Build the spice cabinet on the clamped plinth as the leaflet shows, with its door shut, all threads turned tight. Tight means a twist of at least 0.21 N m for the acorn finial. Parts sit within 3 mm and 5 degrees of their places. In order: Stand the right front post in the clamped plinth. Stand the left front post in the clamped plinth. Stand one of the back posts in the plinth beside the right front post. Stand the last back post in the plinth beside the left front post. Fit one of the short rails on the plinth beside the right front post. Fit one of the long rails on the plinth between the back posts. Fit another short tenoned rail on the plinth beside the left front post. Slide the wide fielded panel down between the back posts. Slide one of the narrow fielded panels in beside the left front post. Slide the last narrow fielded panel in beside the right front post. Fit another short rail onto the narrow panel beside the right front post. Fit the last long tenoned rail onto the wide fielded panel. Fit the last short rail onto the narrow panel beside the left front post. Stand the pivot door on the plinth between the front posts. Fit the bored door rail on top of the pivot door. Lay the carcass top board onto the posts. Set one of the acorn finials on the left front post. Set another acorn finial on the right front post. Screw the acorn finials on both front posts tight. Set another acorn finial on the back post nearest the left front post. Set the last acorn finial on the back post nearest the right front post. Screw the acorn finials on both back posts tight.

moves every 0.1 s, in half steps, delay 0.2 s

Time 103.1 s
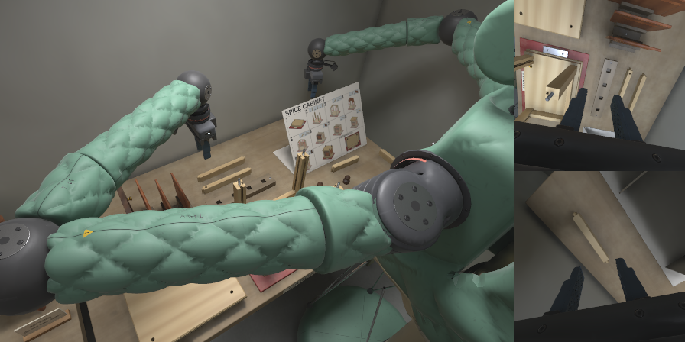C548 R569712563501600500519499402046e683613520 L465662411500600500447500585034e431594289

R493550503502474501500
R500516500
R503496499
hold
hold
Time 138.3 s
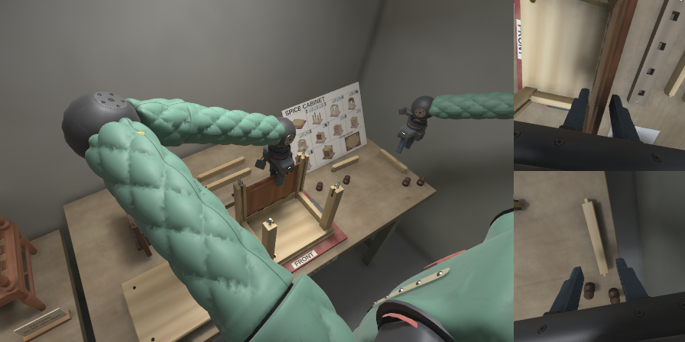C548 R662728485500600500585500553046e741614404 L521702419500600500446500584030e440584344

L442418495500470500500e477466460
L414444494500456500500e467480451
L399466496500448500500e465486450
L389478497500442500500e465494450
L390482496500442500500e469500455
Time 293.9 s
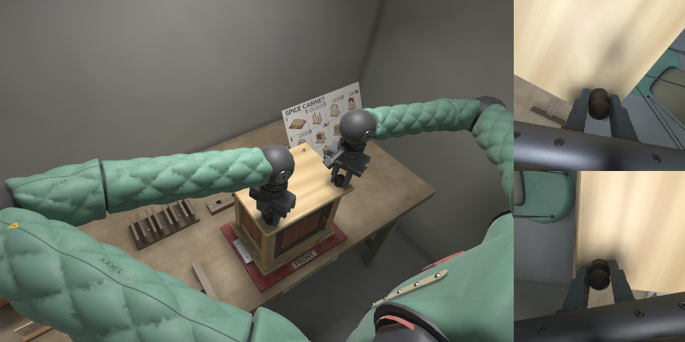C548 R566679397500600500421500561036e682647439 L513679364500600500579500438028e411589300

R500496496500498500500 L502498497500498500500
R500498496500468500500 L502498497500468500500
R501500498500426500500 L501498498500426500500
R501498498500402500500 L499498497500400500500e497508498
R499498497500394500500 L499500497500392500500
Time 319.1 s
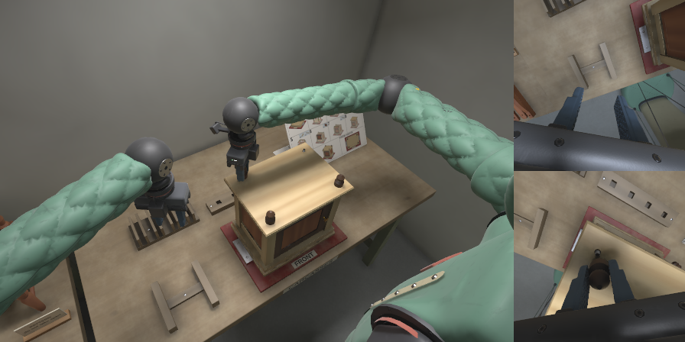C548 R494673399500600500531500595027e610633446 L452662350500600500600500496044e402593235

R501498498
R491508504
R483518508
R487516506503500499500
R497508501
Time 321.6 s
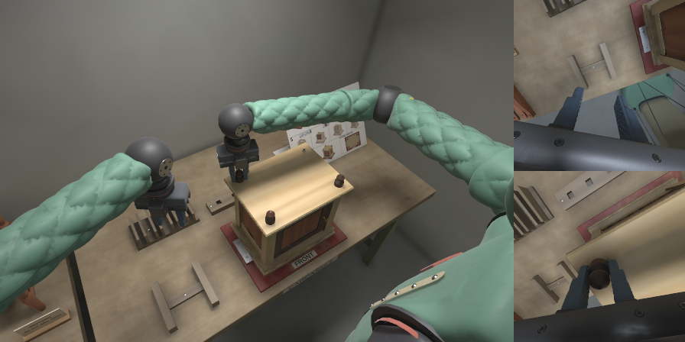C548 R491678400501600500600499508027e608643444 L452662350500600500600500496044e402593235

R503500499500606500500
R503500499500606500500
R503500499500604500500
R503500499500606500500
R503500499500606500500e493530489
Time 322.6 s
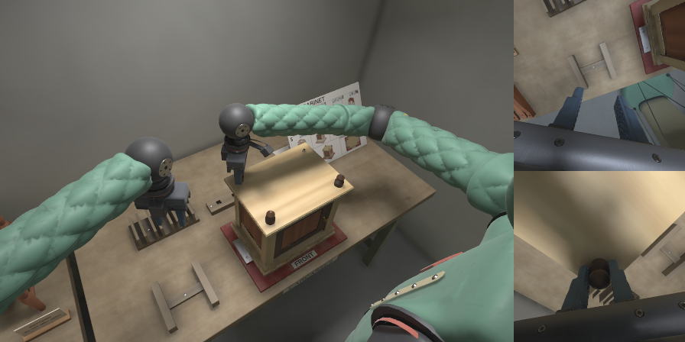C548 R491678400500600499481499402027e606656439 L452662350500600500600500496044e402593235

R503500499500526500500
hold
hold
R503498499
hold
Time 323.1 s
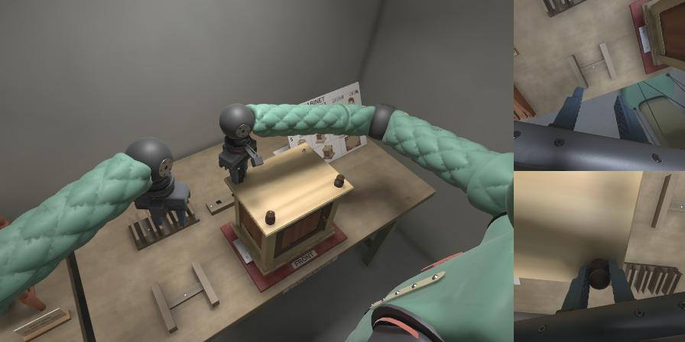C548 R491678400500600500438500422027e607654440 L452662350500600500600500496044e402593236

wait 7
R503498499500500500517
hold
hold
hold
hold
hold
R506470499e494466510
R506428501e497402528
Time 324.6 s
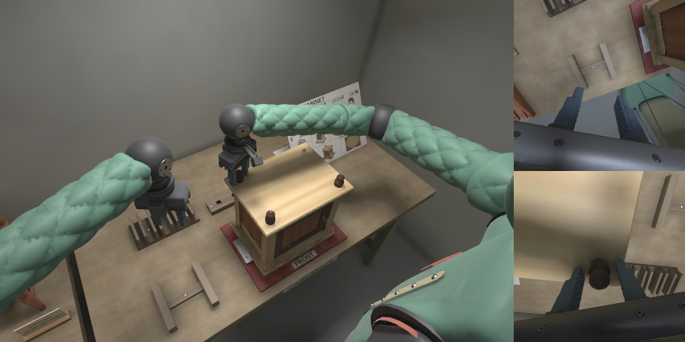C548 R491678400500600500438500422044e607655440 L452662350500600500600500496044e402593235

R524408515500498500512e521358541
R557428533500494500500e557378537
R584454550500490500500e586436527
R595472559499490502500e596478517
R596482561498490499500
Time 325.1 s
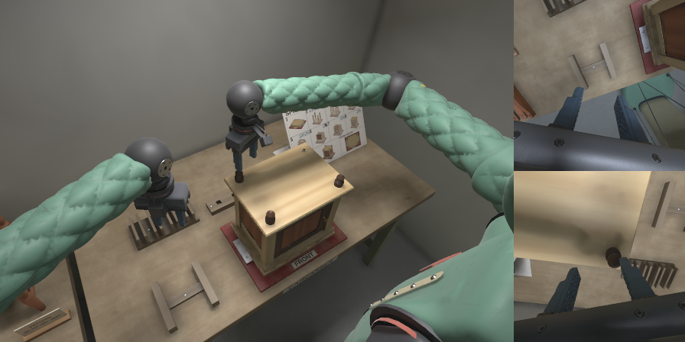C548 R501662406500600501441500419056e619628449 L452662350500600500600500496044e402593236

R599486564498490499500
R597488560500490500500
R595490559500490500500
R595490556501488498500
R597494560501488498500e601494489
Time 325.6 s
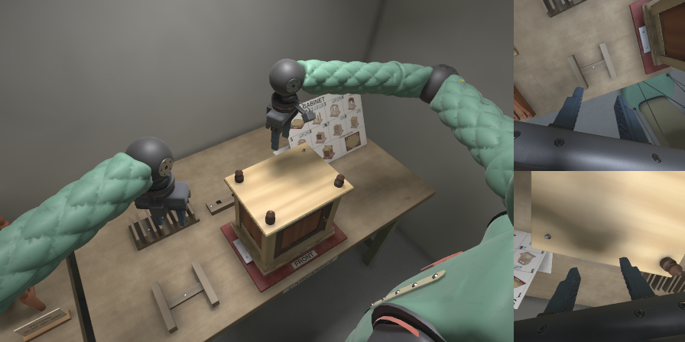C548 R527658423499600500449499414056e648627450 L452662350500600500600500496044e402593235

R599498561500490500500e604492484
R599500561500490500500
R599510561500490500500
R592524557501488498500
R583544551501486498500
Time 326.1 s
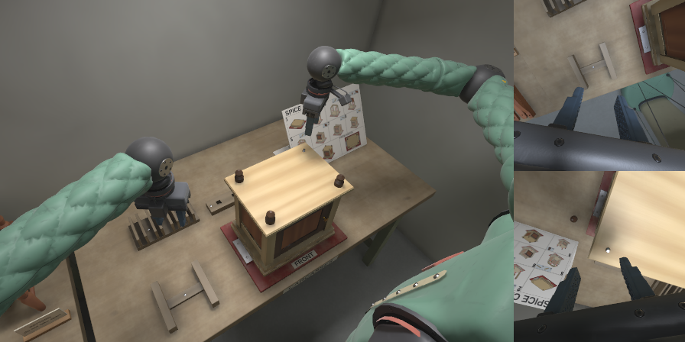C548 R552659439499600500458499409056e677625445 L452662350500600500600500496044e402593235

R570564543500486500500
R554586534500486500500e547524477
R536600522500488500500e527530484
R521608511501488498500e511534490
R511610505503488499500
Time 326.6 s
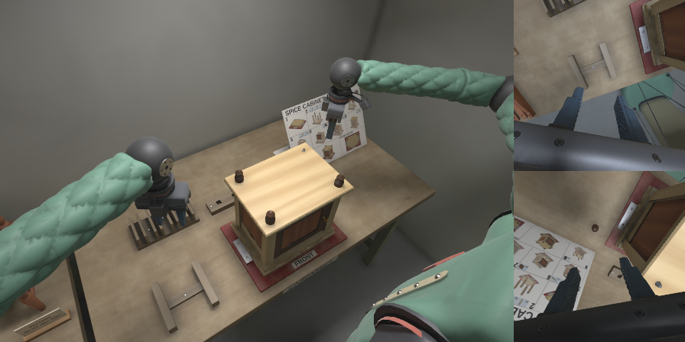C548 R568675449500600500469499405056e693628438 L453662350500600500600500496044e402593235

R503608502502490501500
R503610499500490500500
R504610498500490500500
R504610500502490501500e486540496
R504606500502490501500e483540497
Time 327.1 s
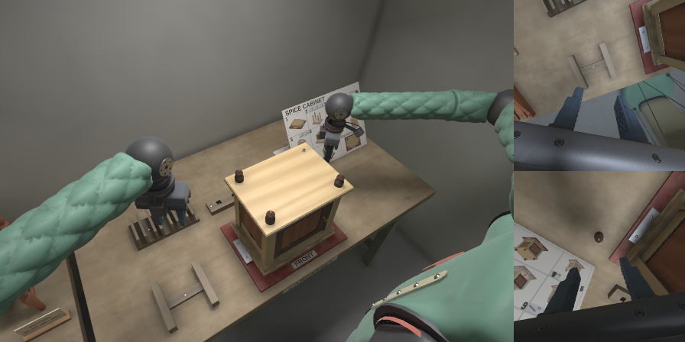C548 R571706451501600500479500402056e696638435 L452662350500600500600500496044e402593235

R504602500500492500500e480542497
R503580499500496500500e485546493
R501538498e489532495
hold
hold
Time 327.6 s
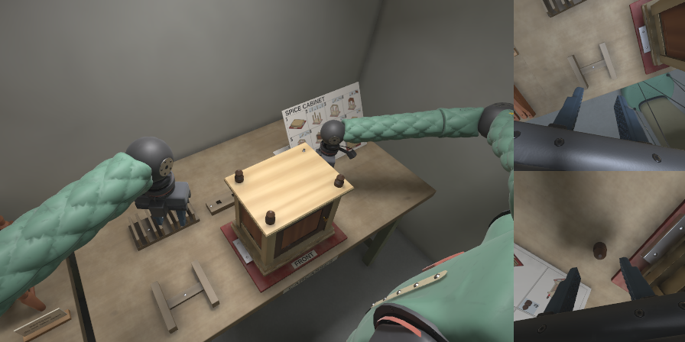C548 R571732451500600500486500401056e694649434 L452662350500600500600500496044e402593235

hold
hold
hold
hold
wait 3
R500498500
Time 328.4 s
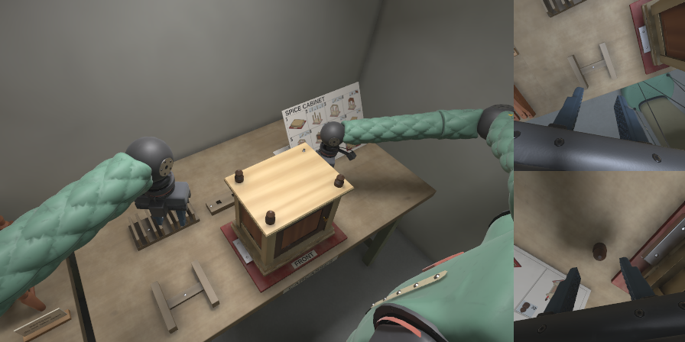C548 R571732451500600500486500401056e694650433 L452662350500600500600500496044e402593235

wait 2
R501496498
R501500498
R501528498
R502560497
R504574498
R503566499502498501500
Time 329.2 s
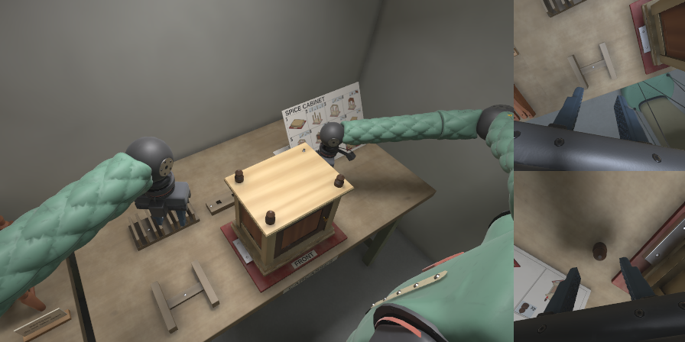C548 R571736451500600500486500401056e692653433 L452662350500600500600500496044e402593235

R502554497
R502538497
R501520498
hold
hold
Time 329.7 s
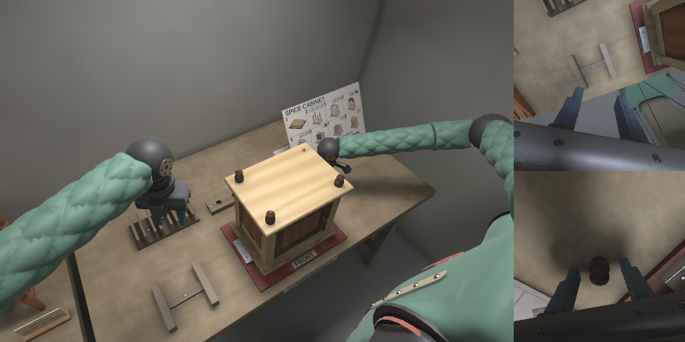C548 R571751451500600500486500401056e691658432 L452662350500600500600500496044e402593235

R503496499500500500460
R503496499500500500460
R502498501500500500460
R500498500500500500460
R501498498500500500490
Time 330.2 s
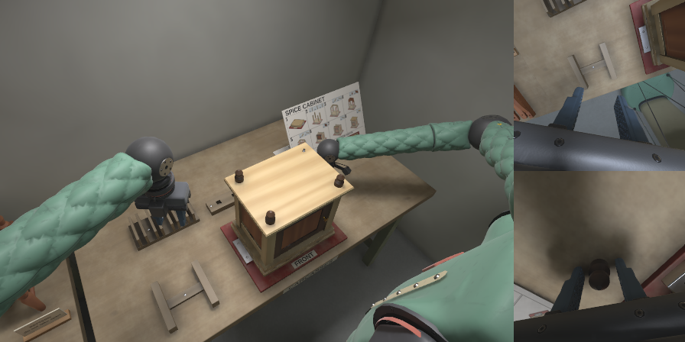C548 R571752451500600500487500401027e690659431 L452662350500600500600500496044e402593235

R501498498500500500490
R501498498500500500490
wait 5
R501452498500486500500e499478509 L517486515500470500500
R501406498500470500500e506458513 L529476532500440500500
R502392501500450500500e508450514 L534472540500428500500
R501402498500434500500e503456514 L534474540500426500500
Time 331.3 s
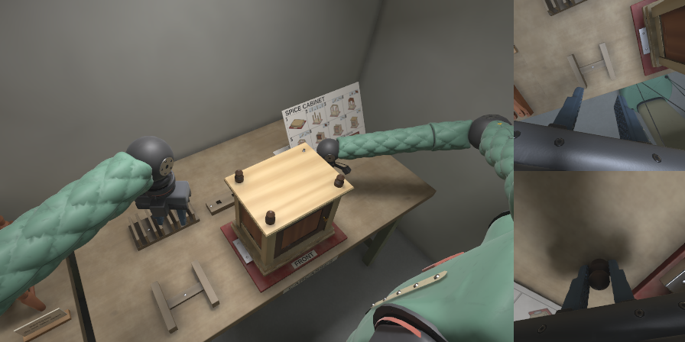C548 R571745451500600501494501400027e692654433 L454660353500600500599500511044e402590240

R501402498500428500500e503454514 L534474540500426500500
R501404498498428499500 L534478540500428500500
R499402497498426499500 L534480540500428500500
R501402498500426500500 L534486540502426501500e507476568
R501402498500426500500 L536490541502426501500e509474569
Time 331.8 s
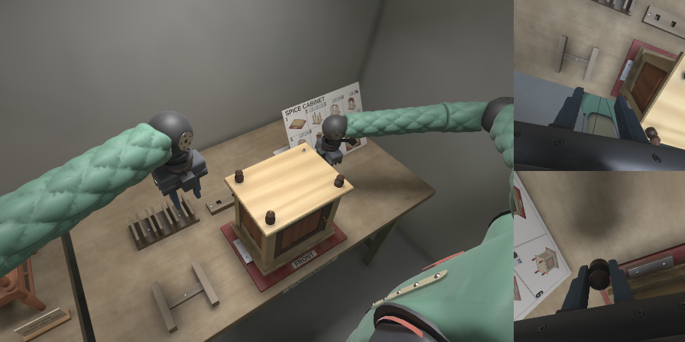C548 R571721451500600500547500412027e694643435 L462655363500600500575500566044e402585253

R499404497500426500500 L536492541500428500500e511476570
R499402497500424500500 L538494542501426498500e515480575
R499406497500426500500 L535498543501426498500e516484573
R494408491500424500500 L535500543500426500500e516484573
R487418487498426499500 L534504540500428500500e519486573
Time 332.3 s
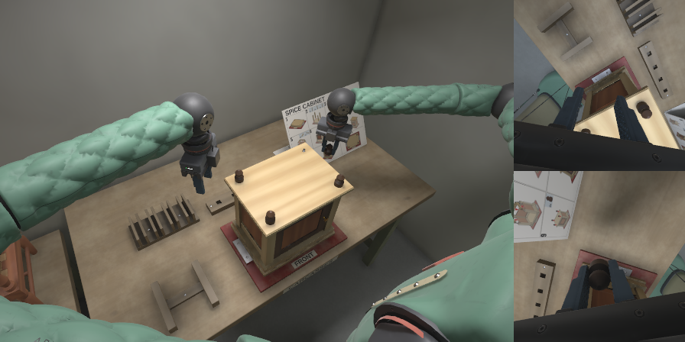C548 R571696451500600500593500462027e696632436 L472653375500600500516500599044e405578269

R476430478498426499500 L534508540502426501500e518490570
R465442469500426500500 L532510539502426501500e519492568
R451454458500424500500 L532514539500426500500e521494569
R440464449500424500500 L532518539501426498500e522496567
R433474445500426500500 L532522536501428498500e521500565
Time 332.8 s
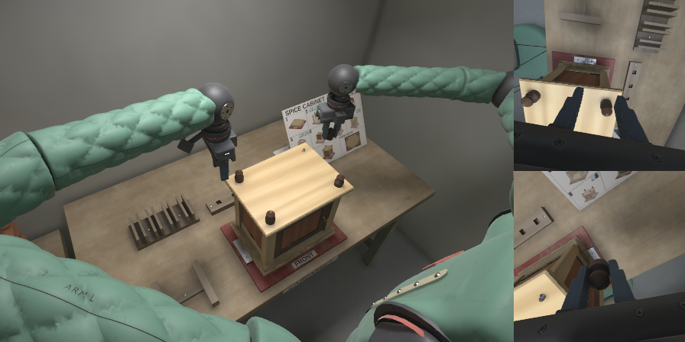C548 R565674446500600500593500538027e689623441 L482655388499600500444500583044e411572289

R431482444500430500500 L530524535502428501500e523504566
R442500450500438500500 L528532534502430501500e524506564
R460514466499456502500 L524536529500442500500e519510556
R481510481499476502500 L516522517501466498500
R495502492
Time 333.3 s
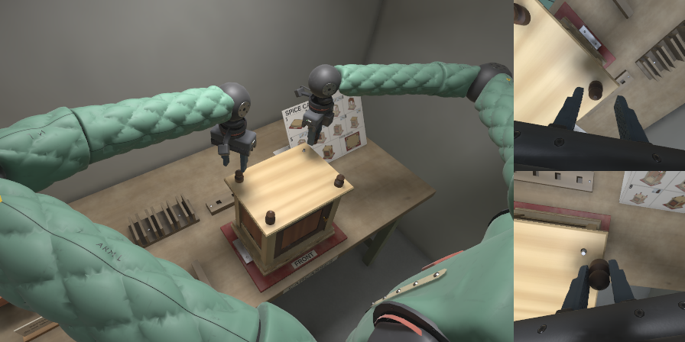C548 R549671434501600500556500583027e674623446 L489662397499600500407500537044e416571301

L501498494502498501500
hold
L499496497500500500500
hold
hold
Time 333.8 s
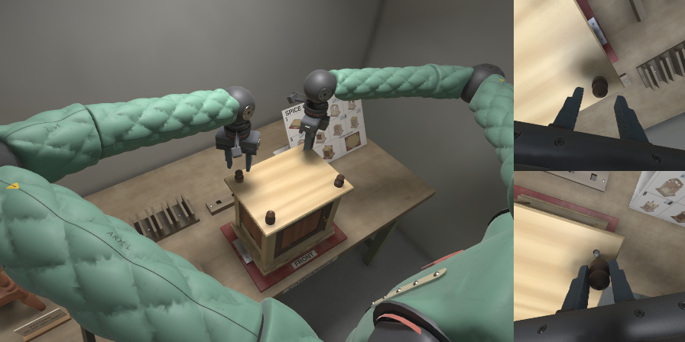C548 R547673432500600499547501588027e672624446 L491665399499600500402499522044e417572305

hold
hold
hold
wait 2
R498496496
hold
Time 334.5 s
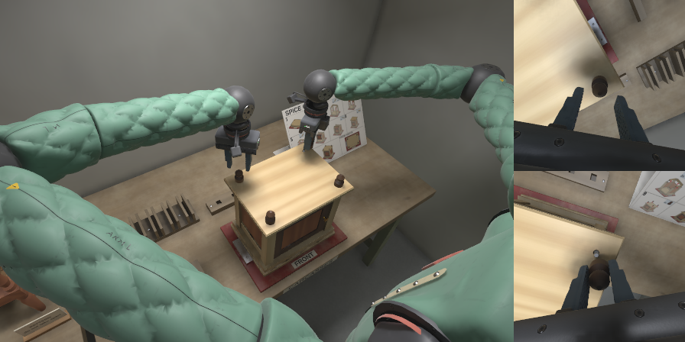C548 R547673432500600499547501588027e672624446 L491665400500600500402500522044e417572305

hold
hold
R490508501 L500520496
R481518505 L500542496
R483518504 L499548497
R493508500 L498542499e502526520
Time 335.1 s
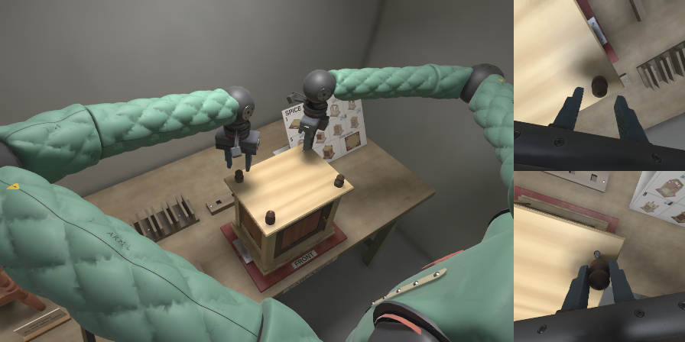C548 R546674432500600499547501588027e670625447 L491668399500600500402500522044e417574306

R499504497 L499532497e501520514
R502504497 L502518497e500518512
R502504497 L502508497e499512509
R500504496
L499498497
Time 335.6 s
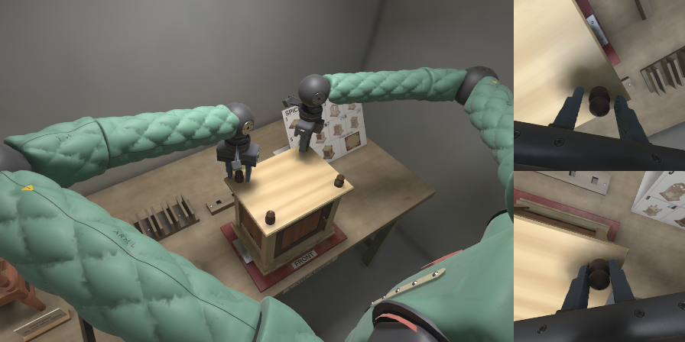C548 R544677433500600499547501588027e670627447 L491678400500600500402500522044e417578308

R499500497
hold
hold
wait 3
L499498497500462500494
L499498497501422498500e503500507
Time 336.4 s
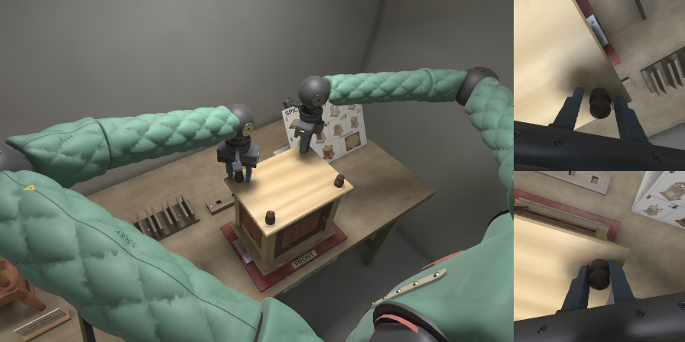C548 R544678433500600499547501588027e669627447 L491678400500600500402500522044e417578308

L499496497501408498500
L501496498500404500500e507494511
L501498498500406500500
L499498497500408500500e507494511
L498498496500406500500
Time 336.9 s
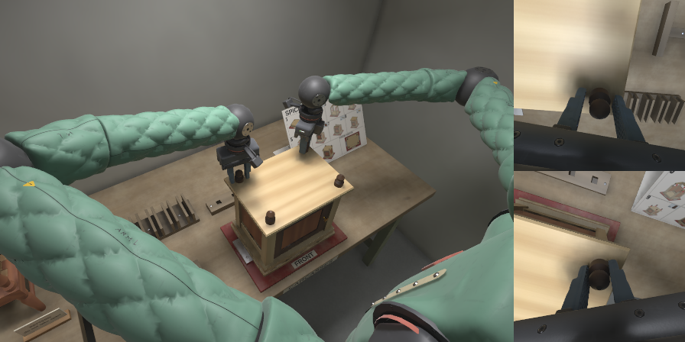C548 R544678433500600499547501588027e669627447 L491678400500600500412500452038e417576308

L499496497500406500500e507494511
L501496498500406500500
L501496498500406500500e509492512
L499498497500404500500
L499498497502414501500e507494511
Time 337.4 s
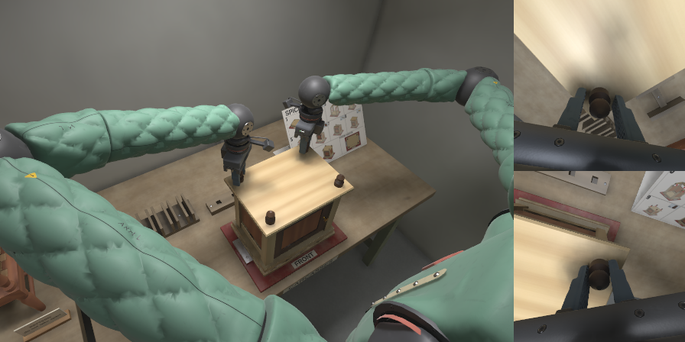C548 R544678433500600499547501588027e669627447 L491678400500600500489500401038e419571309

L499498497502446501500
L499496497500480500500
hold
L499498497500500500462
hold
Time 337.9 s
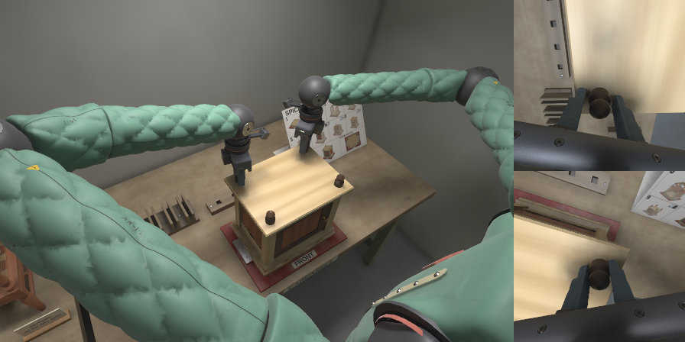C548 R544678433500600499547501588027e669627447 L491678400500600500531500405038e420569309

hold
hold
R499500497500508500500 L502496497500508500500
R499500497500544500500 L502496497500546500500e497516505
R499500497501582498500 L499496497500586500500e495522504
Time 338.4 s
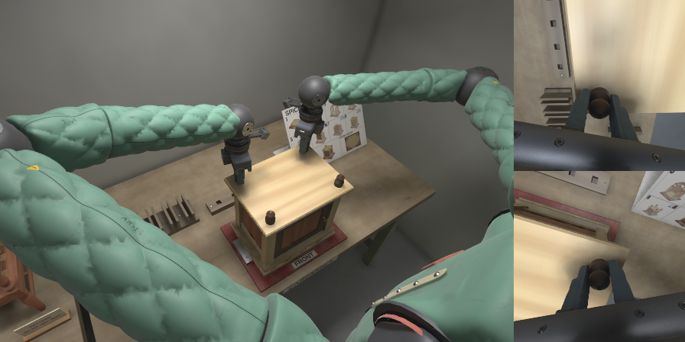C548 R544678433500600499548501588027e669627447 L491678400500600500530500405027e420569310

R501500498501604498500 L499498497500606500500
R501500498500608500500e493510500 L499498497500608500500e492526505
R501500498500606500500 L500498496500608500500
R501500498501606498500 L502498497500610500500e496522507
R501500498501608498500 L501498498500612500500
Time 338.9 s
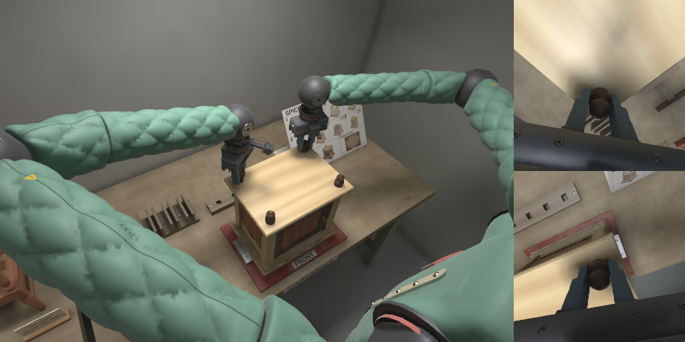C548 R544678433500600499598501519027e670628446 L491678400500600500442500418026e418574308

R501500498500608500500 L501498498498602499500e498522508
R502500497500608500500 L499498497500564500500
R502500497500608500500e488510500 L499496497500524500500
R502500497500608500500
R501500498500606500500
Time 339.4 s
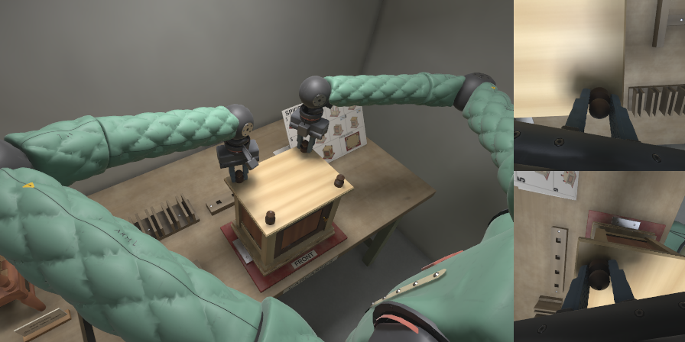C548 R544678433499600500576500435027e670631446 L491678400500600500403500474027e417576308

R501500498500608500500
R500500496500606500500e488514500
R500500496500608500500
R500500496500608500500
R499500497498606499500e493514500
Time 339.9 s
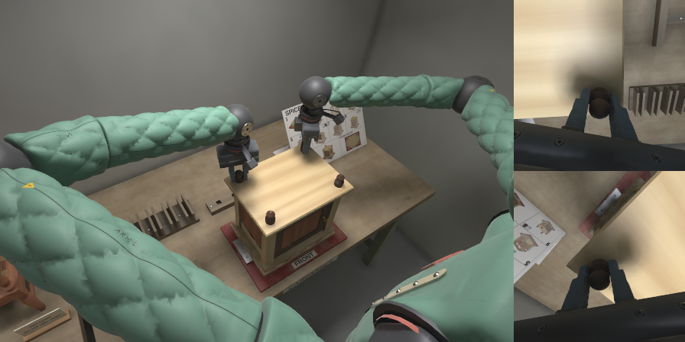C548 R544678433500600501478500402027e669634446 L491678400500600500403500475027e417576308

R499500497498608499500
R500500496500608500500
R500500496500608500500
R500500496500606500500e491516499
R499500497500608500500
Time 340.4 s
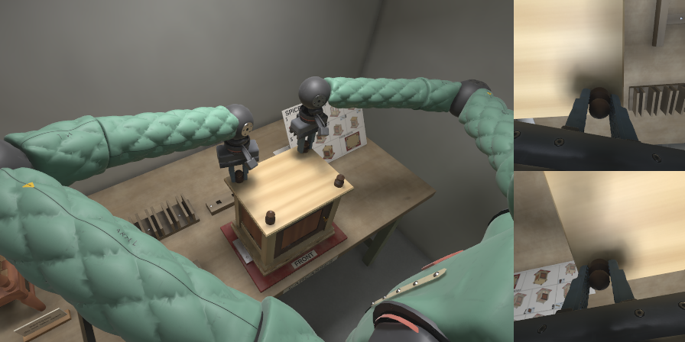C548 R544678433500600500407500464027e669637445 L491678400500600500403500475027e417576308

R499500497500606500500
R499500497500606500500
R499500497500608500500e494516499
R499500497500600500500
R500500496500562500500
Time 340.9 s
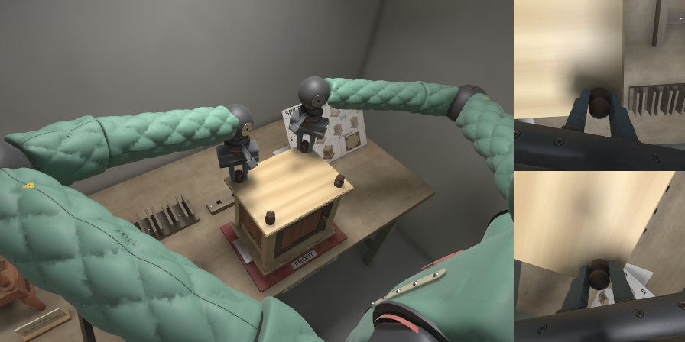C548 R544678433500600500413500550027e668640445 L491678400500600500403500475027e417576308

R500500496500524500500
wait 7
R499496497
hold
hold
L500496496
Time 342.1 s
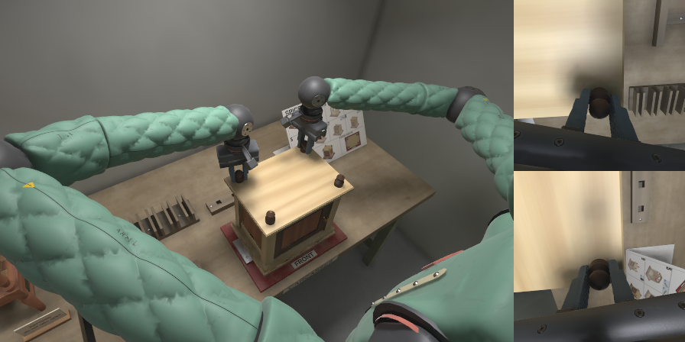C548 R544678433500600500438500578027e668641444 L491678400500600500403500475027e417576308

R499498497500500500511 L500496496500502500511
hold
L499496497500500500500
hold
hold
hold
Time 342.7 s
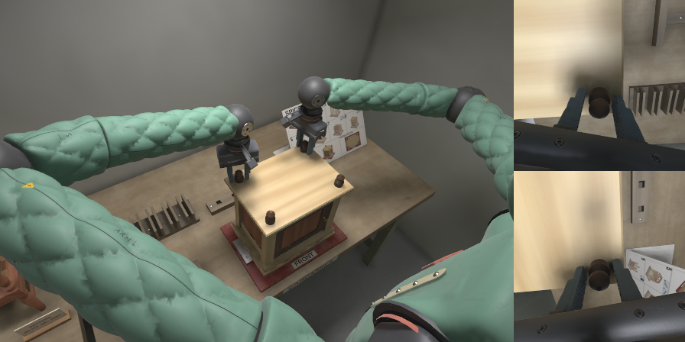C548 R544678433500600500438500578038e668642444 L491678400500600500403500475038e417576308

R501496498500484500500 L502498497500494500500
R502498497500442500500 L502498497500482500500
R500498496502406501500 L499498497500472500500
R499498497502392501500e495488504 L499496497500468500500
R499498497500388500500 L499496497500466500500
R499496497500390500500 L499498497500466500500e504500509
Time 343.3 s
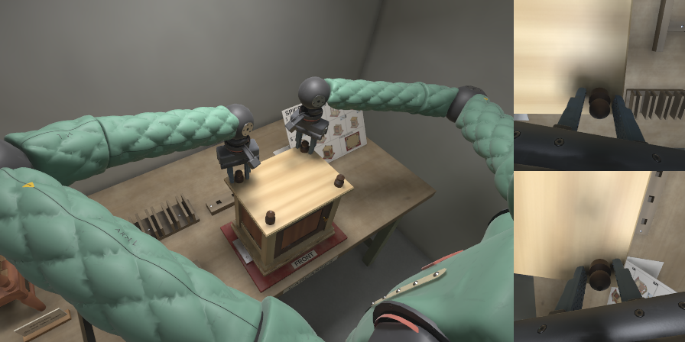C548 R544678433500600500413500550038e668641444 L491678400500600500407500464038e417576308

R499496497500390500500 L499498497500466500500
R501496498500390500500 L501498498500466500500
R501498498500388500500e495486504 L502498497500466500500
R499496497500390500500 L500498496500468500500
R499496497500388500500 L499496497502468501500
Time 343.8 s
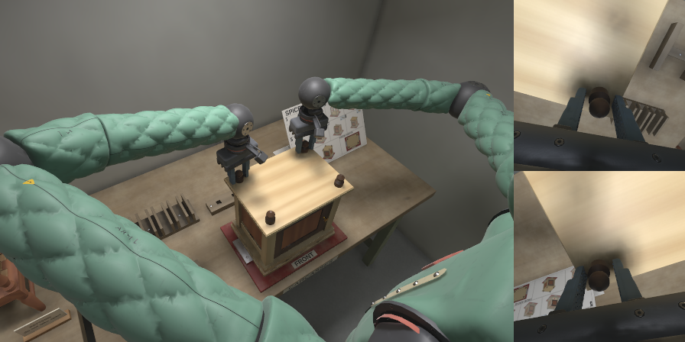C548 R544679433500600500418500443038e669636445 L491678400500600500425500434038e418575308

R500498496500390500500 L499498497502466501500e505500510
R499496497500392500500 L499498497500466500500
R499496497500388500500e491490504 L501496498500466500500
R499496497500390500500 L501496498500468500500
R499496497502392501500 L499498497500468500500
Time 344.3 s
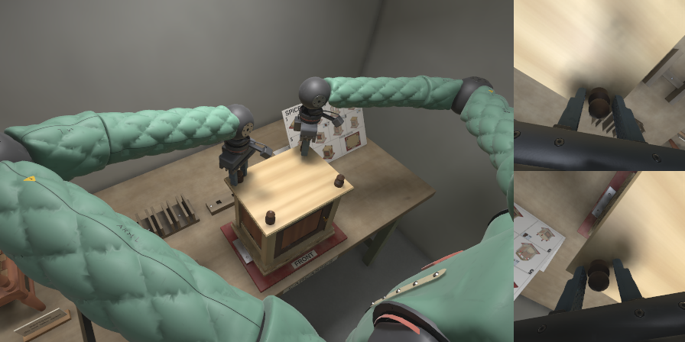C548 R544678433500600499507499400038e669633446 L491678400500600500449500414038e418573309

R499498497502392501500 L500498496500468500500
R501496498500390500500e491490504 L500496496501468498500e505498508
R501496498500388500500 L499496497501466498500
R500496496500390500500 L499498497500466500500
R500498496500390500500 L501498498500468500500
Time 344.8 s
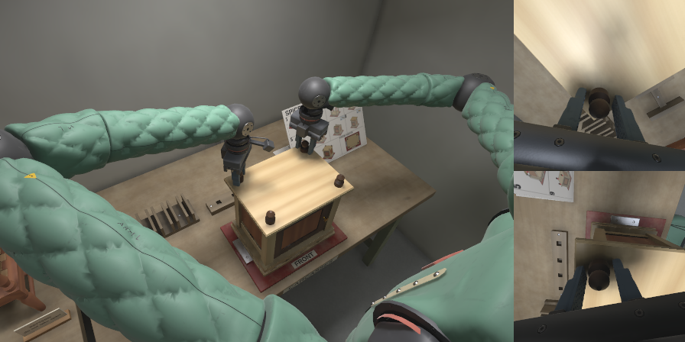C548 R544678433500600500584500446038e669631446 L491678400500600500474500403038e419572309

R499496497500390500500e491490504 L501498498500468500500
R499496497500390500500 L499498497500466500500
R499496497502390501500 L499496497502466501500
R499498497502390501500 L499496497502468501500
R499496497500390500500e491490504 L500498496500468500500
